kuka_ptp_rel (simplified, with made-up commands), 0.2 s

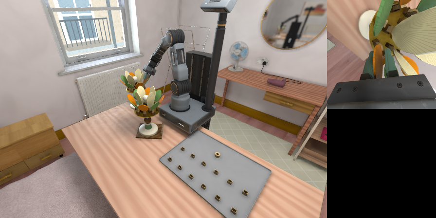R joints 104 9 121 40 55 159, 67 -387 1052, 51 -16 -85, 81 -26 53, 17. Torso joints 533. Base. Camera 859 657 1573, -58 -61 -54, -72 70 -1

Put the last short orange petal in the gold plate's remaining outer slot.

GRIP(23.9)
